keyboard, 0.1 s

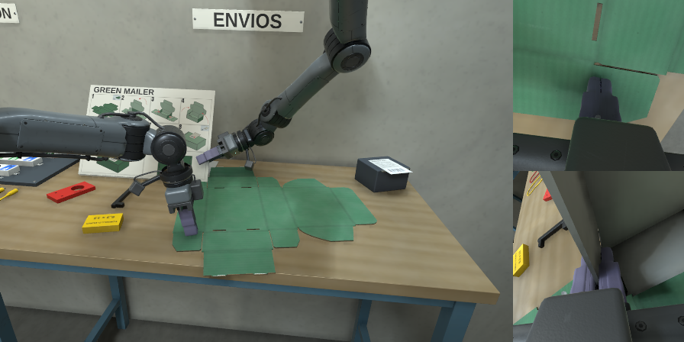R -163 369 969, -89 42 -15, 9 50 86, 8. L -139 418 646, 17 99 2, 9 0 -100, 0. Base. Camera 435, 1 38 92, 100 -3 0

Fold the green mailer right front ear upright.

R> e1 x7 L> z5
